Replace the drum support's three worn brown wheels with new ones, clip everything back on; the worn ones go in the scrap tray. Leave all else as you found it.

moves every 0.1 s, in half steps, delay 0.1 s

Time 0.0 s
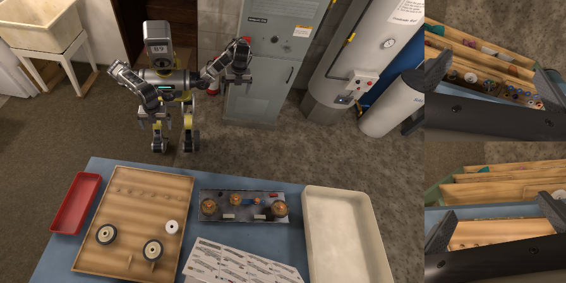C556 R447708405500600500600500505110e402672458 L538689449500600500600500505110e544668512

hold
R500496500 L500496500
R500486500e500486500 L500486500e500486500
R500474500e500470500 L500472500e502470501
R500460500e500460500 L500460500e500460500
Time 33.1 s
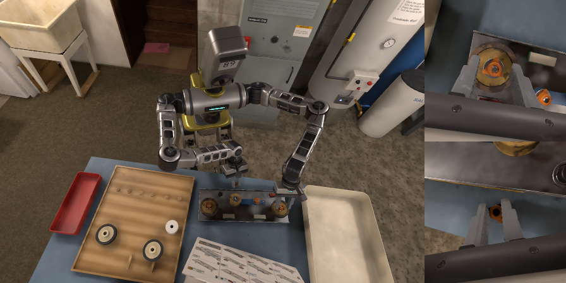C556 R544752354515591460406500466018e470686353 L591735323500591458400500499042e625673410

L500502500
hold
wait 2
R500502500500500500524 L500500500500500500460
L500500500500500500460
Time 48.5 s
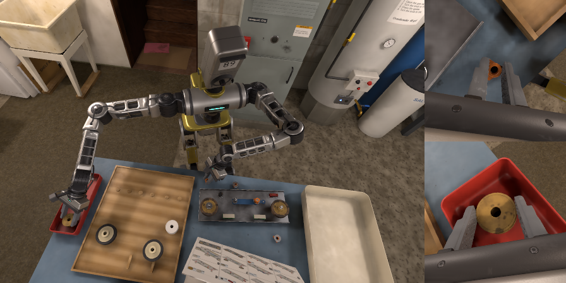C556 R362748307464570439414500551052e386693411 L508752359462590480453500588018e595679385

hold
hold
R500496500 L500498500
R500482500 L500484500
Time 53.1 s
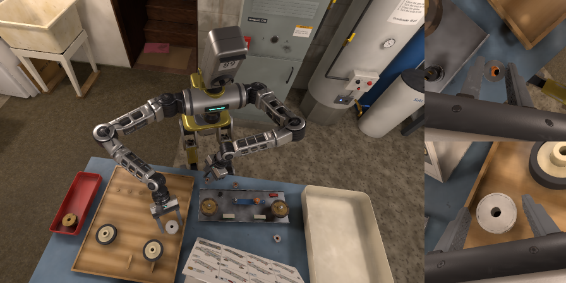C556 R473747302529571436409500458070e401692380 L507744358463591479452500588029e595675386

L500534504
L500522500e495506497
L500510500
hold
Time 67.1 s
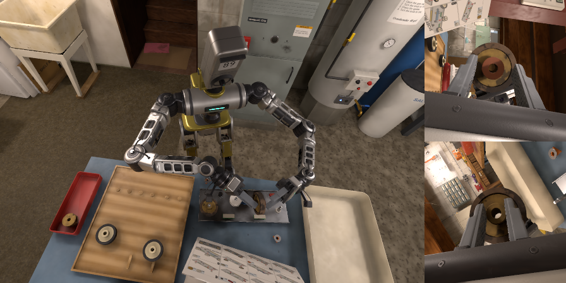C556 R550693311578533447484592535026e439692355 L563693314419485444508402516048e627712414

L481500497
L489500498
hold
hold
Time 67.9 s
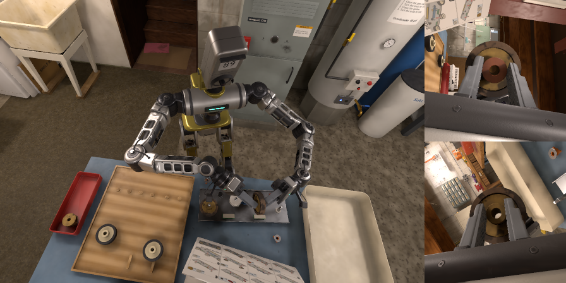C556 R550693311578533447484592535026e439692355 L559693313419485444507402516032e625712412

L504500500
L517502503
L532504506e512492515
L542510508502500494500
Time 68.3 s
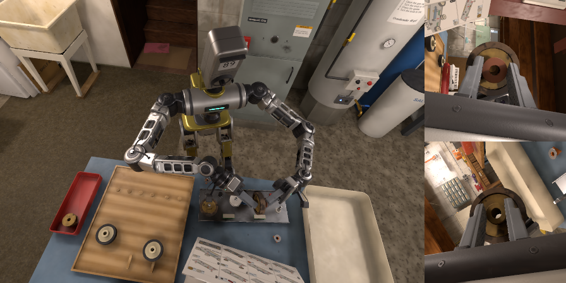C556 R550693311578533447484592535026e439692355 L561693313419485443508401516032e626712413

R497500501 L541516510502500485500
R485504502500502504500 L531524508504500474500
R466506502499502509500 L518528505507500467500
R436512504501504517500 L513530506506500464500
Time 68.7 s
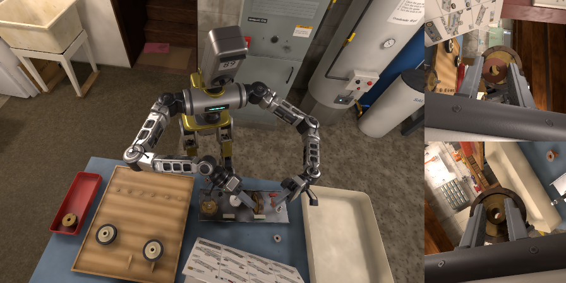C556 R548694311577535446483592535026e438692355 L569698315418498443493401513032e630707416

R411518506501504524500 L515532507506502464500
R399520507500504526500 L515532507506502464500
R396524508502506527500e429478538 L516532505506500464500
R393522508501506529500 L515532507506500464500
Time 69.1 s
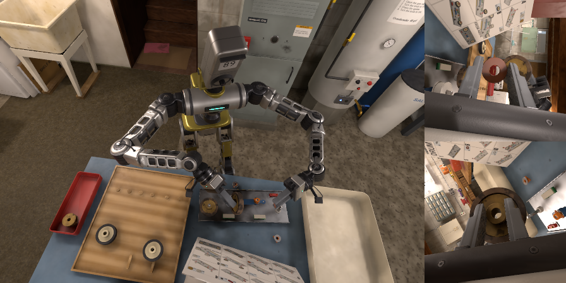C556 R528698313568548444468587536026e425689360 L572705316420523444466406509032e632699417

R393520508501506529500 L517530506506500464500
R393522508501506529500 L517530506507500462500
R391522507501506529500 L517530506507500462500
R391520507501506529500 L517530506505500463500
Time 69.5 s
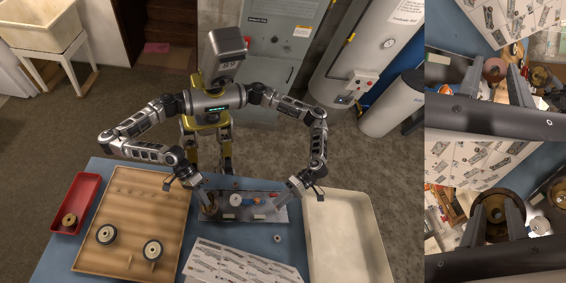C556 R504703315553561441452578539026e411687370 L576712318431548446441419504032e632691417

R391520507501506529500 L519530507505500463500
R391520507501506529500e455496552 L519530507506500464500
R391520507501506529500 L519528507506500464500
R391520507501506529500 L519528507506502464500
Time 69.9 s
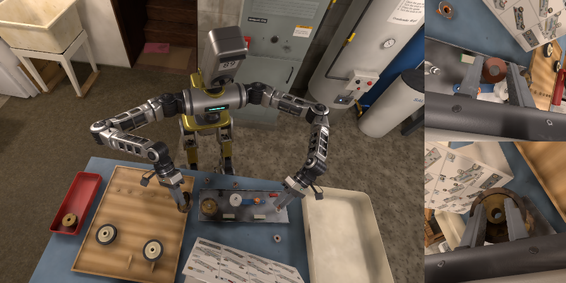C556 R480707316536571440437566541026e400687381 L580718319447567448421439502032e632685417

R391520507501506529500 L522528507506500464500
R391518507501506529500 L522528507506500464500
R393518508501506529500 L519526507506500464500
R393518508501506529500 L519526507506500464500
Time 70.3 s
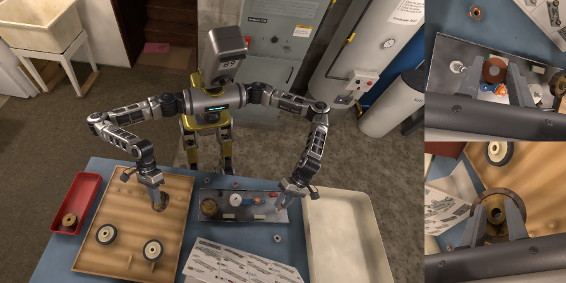C556 R456712318516577439426551544026e393688393 L585725321468582452407463500032e630679415

R391518507501508529500 L521526508506500464500
R391516507499508528500 L522526507506500464500e482472487
R390516509499506528500 L520524506507500467500
R390518509501506529500 L516516505504500474500
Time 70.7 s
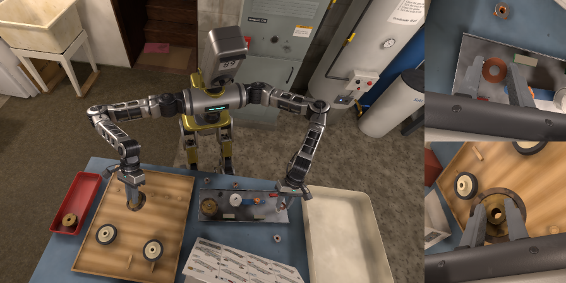C556 R432716320496579439419534548026e388690405 L590730322491589456401490499032e626674412

R393516508501506529500 L510512504502500485500
R395514509502506527500e489508543
R393514508500506526500e492508542 L502502501501500498500
R395514509499506528500e496506540 Le502500501
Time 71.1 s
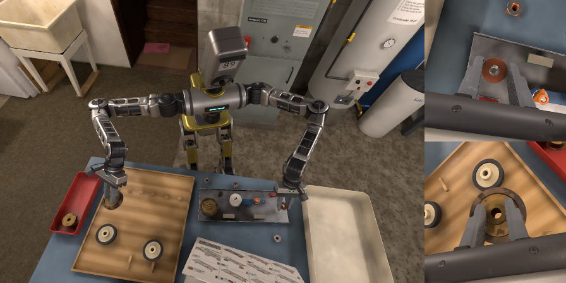C556 R408719322477577440416516552026e385691415 L591733323500591458400500499032e624673410

R402512509500506526500e498502534
R427510506500504519500
R455508504500504512500
R479502503500502507500
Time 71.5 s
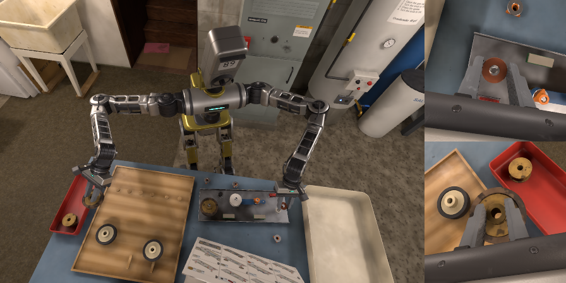C556 R389722324462571441417502555026e385692423 L592732323501591458400500499032e624672410

hold
R500498500
hold
R498500499 L500502500
R489504502 L499510502
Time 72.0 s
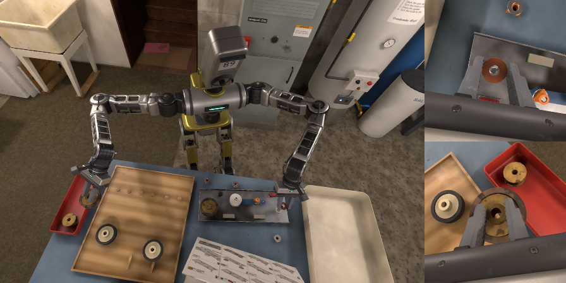C556 R387722324461571441417500555026e385692424 L592733323500591458400500499032e624673410

R473508505 L496520502
R449514506 L497530501
R429522507 L500538500
R417528511 L500546500
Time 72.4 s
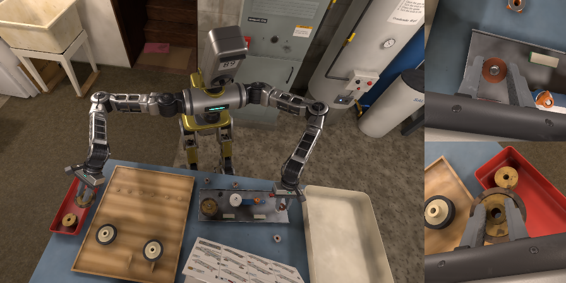C556 R379725325461571441417500555026e384692426 L591738323500591458400500499032e624674409

R422532512e501504524 L500548500
R445546508e500508514 L500540500e499512494
R472560503 L500530500
R490556501 L500516500
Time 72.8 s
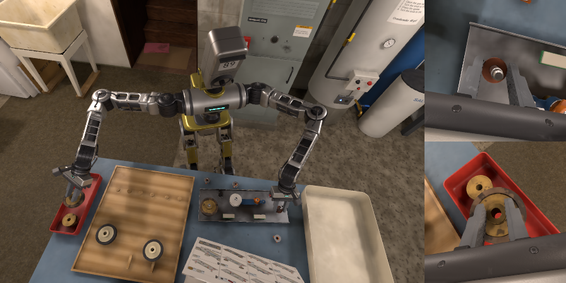C556 R364734327461571441417500555026e385693431 L591747323500591458400500499032e624678408

R499550502
R502534501
R502522501
hold
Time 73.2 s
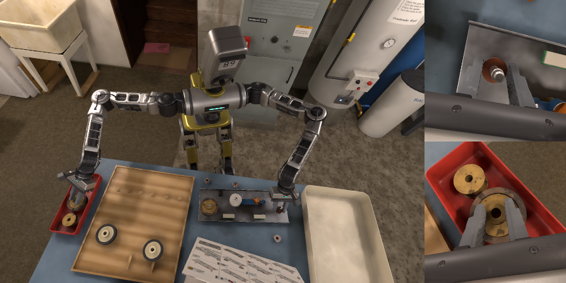C556 R364744327461571441417500555026e385692430 L591748323500591458400500499032e624679407

R500502500
hold
R500502500
R500502500500500500512 L500502500500500500516
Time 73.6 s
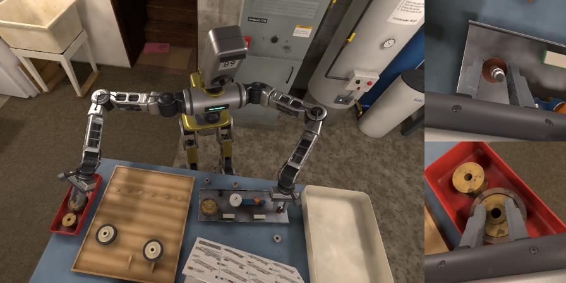C556 R364744327461571441417500555026e385692430 L591748323500591458400500499032e624679407

hold
hold
hold
R500496500 L500496500
R500484500 L500482500
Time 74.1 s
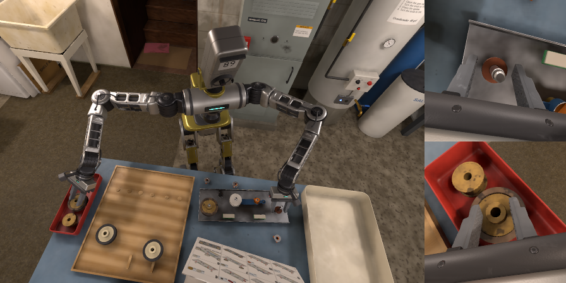C556 R364744327461571441417500555038e385692430 L591749323500591458400500499048e624679407

R501472498 L500464500
R511462490500498500500 L500446500
R524460480500494500500 L499436497
R549476460500488500500 L498442489
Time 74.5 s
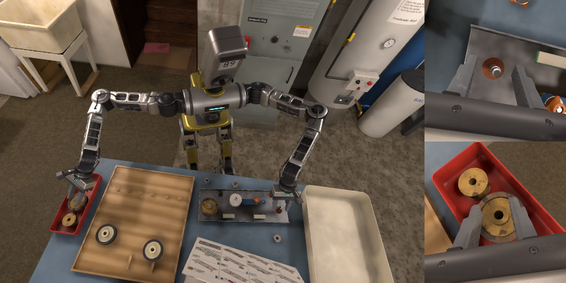C556 R365739326461570441416500555038e385692430 L591741323500591458400500499048e625676409

R570494442500482500500 L495458473500502500500
R579502434500478500500 L491490443500504500500
R582502434500478500500 L487516416500506500500
R582502434500478500500 L484530402500506500500
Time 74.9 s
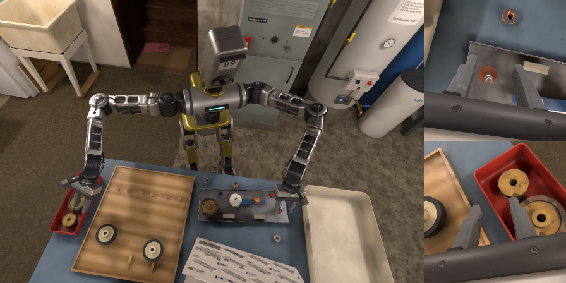C556 R378736315469571436410500544038e385692421 L590732317500591458400500500048e621674405

R582500434500478500500 L484532402500506500500
R578500436500480500500 L485530422
R572500442500482500500 L491528447498504499500
R554500459498486499500 L497528472
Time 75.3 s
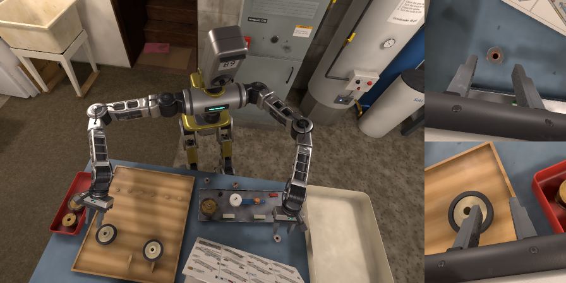C556 R396736300479571432404500529038e387692406 L587739297498591459400499504048e605682390

R535500475498490499500 L499530490
R516498486 L501520498
hold
R500500500 L500500500
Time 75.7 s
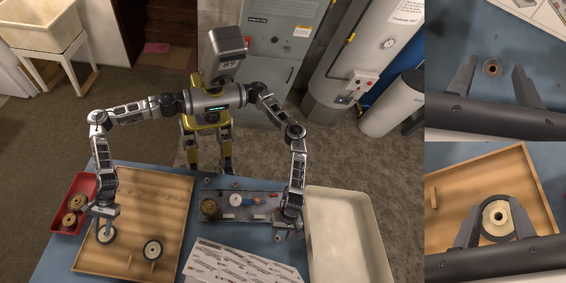C556 R405736293485570431402500521038e390692399 L586745293497591458400500506048e600687387

hold
hold
hold
R500514500 L500512500500500500494
R499528502 L502524501
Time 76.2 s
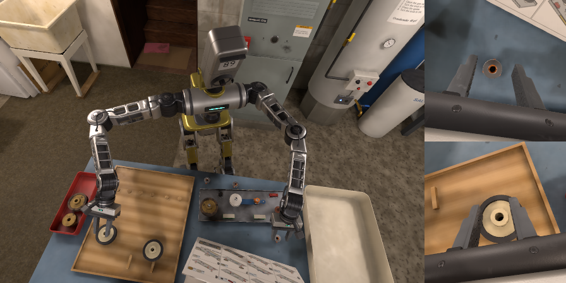C556 R405736293485570430402500521038e390692399 L586745293498591458400500506048e600687387

R500534500 L500530500
R500530500 L500526500
R499518502 L500516500
hold
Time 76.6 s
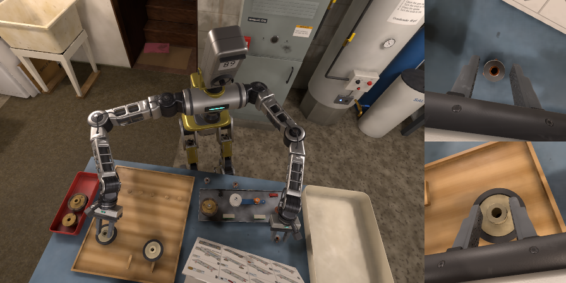C556 R405743293485571431402500521038e390693399 L586751293498591458400500505042e600689387

R500500500
hold
R500500500502500501478 L500500500500500500475
hold
hold
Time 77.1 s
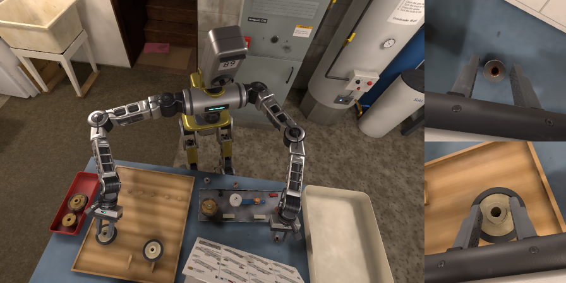C556 R405743293485571431402500521038e390693399 L586751293498591458400500506037e600690387

hold
R500496500 L500496500
R500482500 L500486500
R500464500 L503470502500498500500
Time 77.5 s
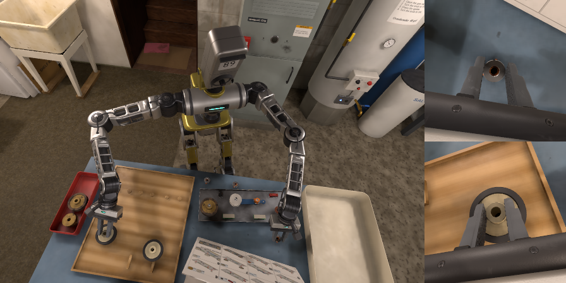C556 R405743293485571431402500521025e390693399 L586750293498591458400500506029e600690387

R504444500 L516450505500496500500
R511430502498496499500 L534438510500494500500
R536432506500490500500 L558444517500490500500
R564446512500484500500 L576454522500486500500
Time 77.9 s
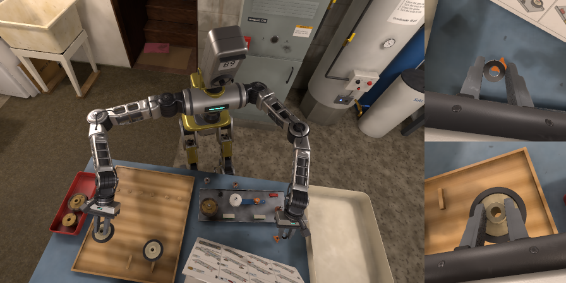C556 R407730294486571430402500519025e390692400 L592739295499591458400500502029e603684388

R589468516500480500500 L589462523500484500500e537476528
R604488519500476500500 L593464525500482500500e534476529
R610498520500472500500 L590466526500484500500
R612498521501472498500 L582470523500484500500
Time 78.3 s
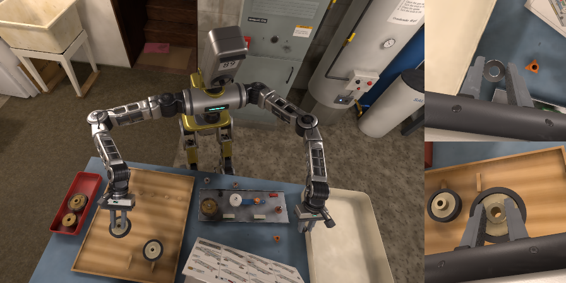C556 R427724297498571429400500503025e390691398 L611730300505590458401500489029e611679395

R612500521501472498500 L562478518500488500500
R609498522500472500500e515488469 L539486510500492500500e508498505
R609498522500474500500e520484465 L518494505e503498502
R609496522498474499500 L505498503
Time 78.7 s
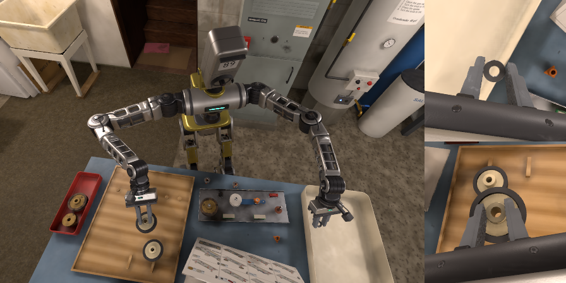C556 R452724302513571431402500481025e393690392 L623726304508591458402499481029e616678399

R611502523500472500500
R609498522500472500500
R609498522500472500500
R610498524500472500500e543488451
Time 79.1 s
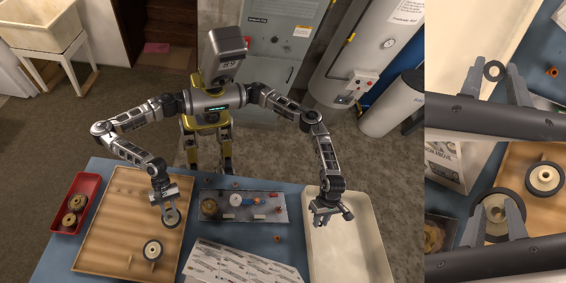C556 R477723307527571435408500461025e399689382 L623726304508590458402500481029e616677399

R610498524500472500500
R608498523501474498500
R608500523501474498500
R610498524498472499500
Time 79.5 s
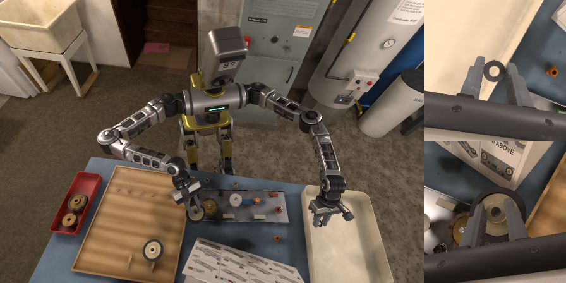C556 R501723312540571442418500443025e410687371 L623726304508590458402500481029e616677399

R610496524498472499500
R610498524500474500500e572494458
R607498525500474500500e576492463
R607498525500472500500e577494468
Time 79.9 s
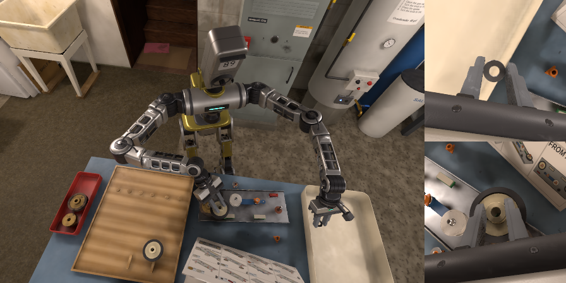C556 R526723317551571452431500427025e425687361 L623726304508590458402500481029e616677399

R607498525500472500500e578494474
R607496525498472499500
R607498525498474499500
R607498525501474498500
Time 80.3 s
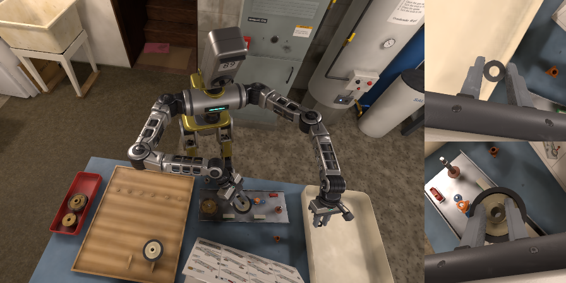C556 R550723323560571463449500414025e443686354 L623726304508590458402500481029e616678399

R604498526501474498500
R598496524498476499500
R574498518498482499500
R545500512500488500500
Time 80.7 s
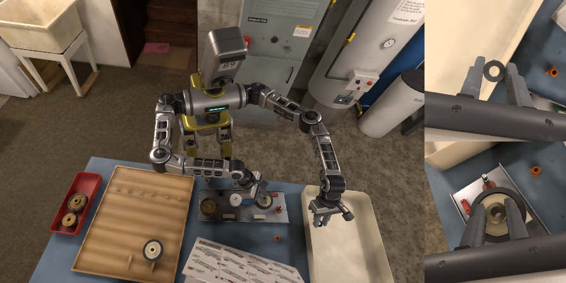C556 R573722329566571476466500406025e463687353 L623726304508590458402500481029e616678399

R519498503
R504498500500498500500
hold
hold
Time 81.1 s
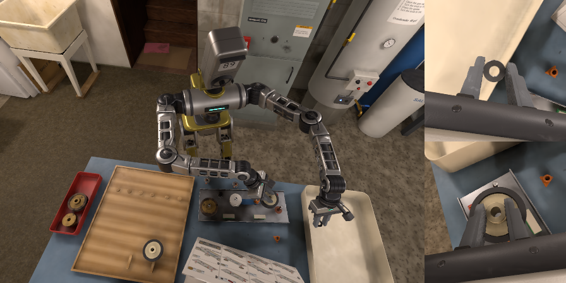C556 R577722329567571479470500405025e469688353 L623726304508590458402500481029e616678399

hold
hold
R515500495
R534500488
R559500481
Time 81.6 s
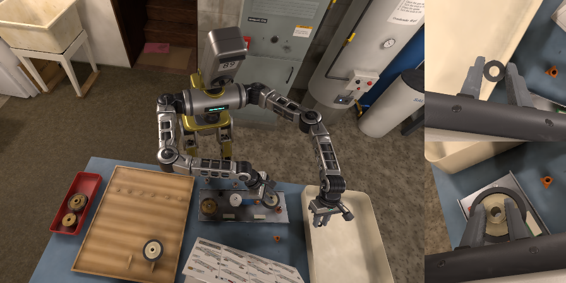C556 R579722329567571479470500405025e470688353 L623726304508590458402500481029e616678399

R574502476
R559512481
R534522488
R513532494
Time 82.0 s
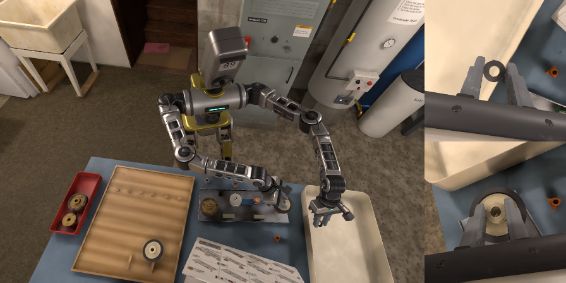C556 R592724324567571479470500405025e485690357 L623726304508590458402500481029e616678399

R503538499
R500544500
R498546499
R500540500
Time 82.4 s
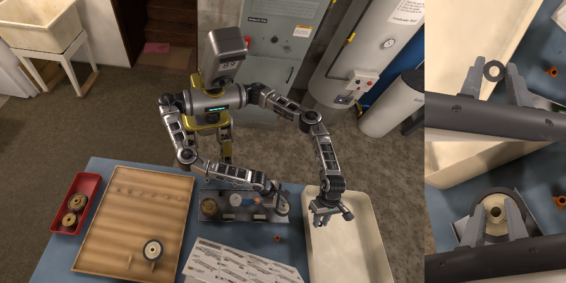C556 R593733324567571478470500405025e487694358 L623726304508590458402500481029e616678399

R500530500
R500518500
hold
hold
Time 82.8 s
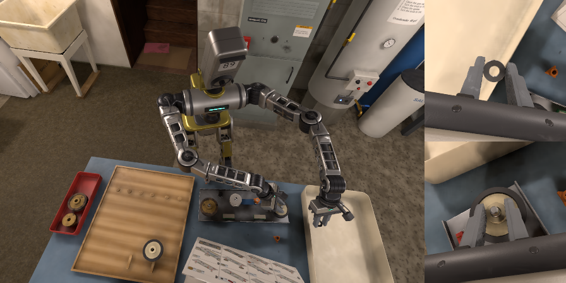C556 R593739324567571478470500405025e487698358 L623726304508590458402500481029e616678399

R500500500501500498513
hold
R500500500500500500500
hold
R500496500 L497500501
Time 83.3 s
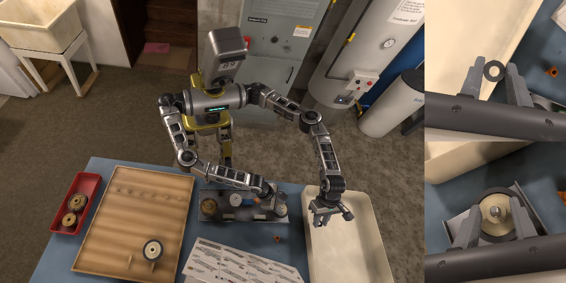C556 R593739324568571479470500405038e487698358 L623726304508590458402500481029e616678399

R498482499 L489502507500502500500
R496468500 L476504516500504500500
R483460501 L454508528500508500500
R464460501500502500500 L433512538502510501500
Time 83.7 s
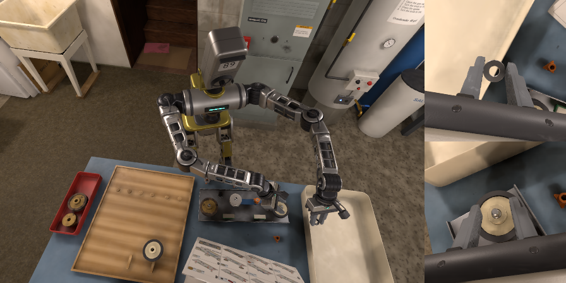C556 R592734324567571479470500405038e487696358 L619727306507590458401500483029e618677401

R432474499e428474476 L422514545502512501500
R406494500500502500500 L417514549500514500500
R392502498500504500500 L420514549500514500500
R391502500 L427514544502512501500
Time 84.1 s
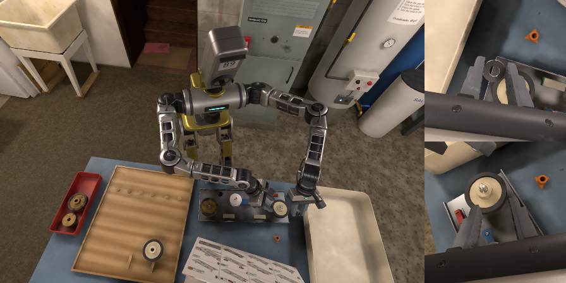C556 R575730324567570477468500405038e471691353 L602730316503590457400500493029e623674407

R391502500502502501500 L447512531502508501500
R391504500502504501500 L468508517502504501500
R391504500502504501500 L486504508
R391502500 L495502504500502500500
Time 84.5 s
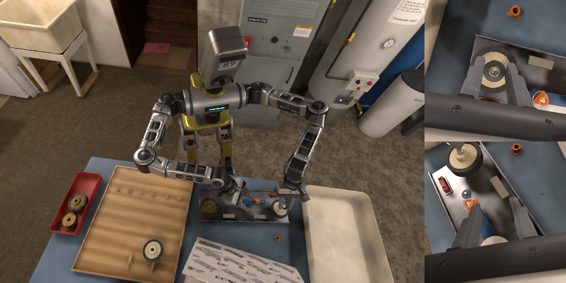C556 R551730324566570475465500406038e447691353 L592732322500591458400500498029e624673409

R391502500500502500500
R391502500500504500500e404498539
R391502500502504501500e409496547
R398506500e416502551
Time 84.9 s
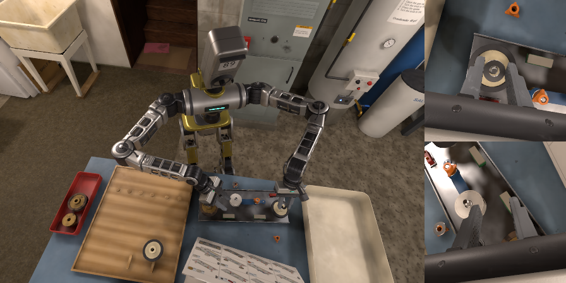C556 R527730324566570473462500407038e425692361 L592732323500591458400500499029e625673410

R427522499500502500500
R458536499
R481540500
R494536498
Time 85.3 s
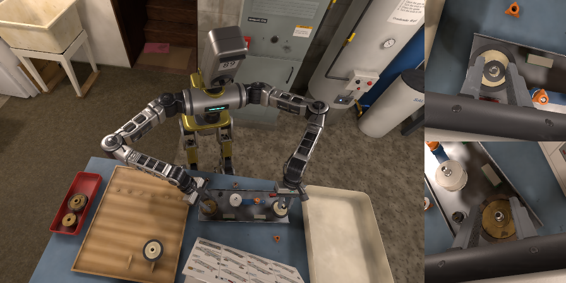C556 R513735324566570472461500408038e412694369 L592732323500591458400500499029e625673410

R498522499
hold
hold
R500500500502500501478
hold
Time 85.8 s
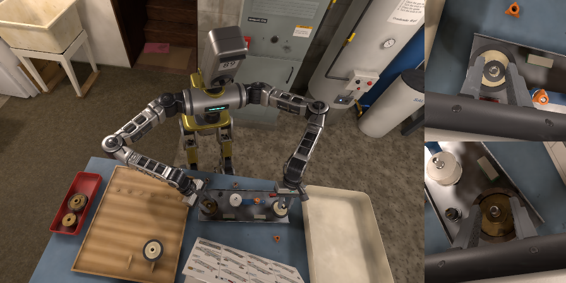C556 R513739324565570472461500408038e411696370 L592732323500591458400500499029e624673410

hold
hold
R502498501
R502486501 L500506500
R500470500 L497514501
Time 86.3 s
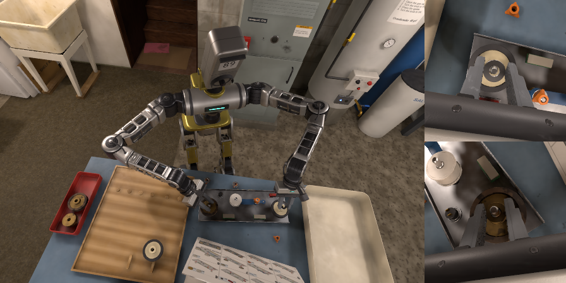C556 R513739324565571473461501408025e412695369 L592732323500591458400500499029e624673410

R500450500 L497520501
R498438499 L499522502
R491436504 L499522502e498500496
R480444509 L500518500
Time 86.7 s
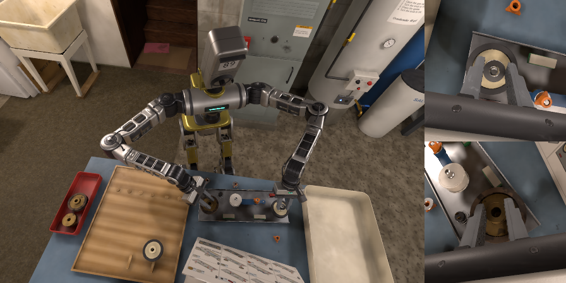C556 R513729324565571473461500408025e412692369 L591736323500591458400500499029e625675409

R454466521 L500508500
R429484531
R417494535
R419496534
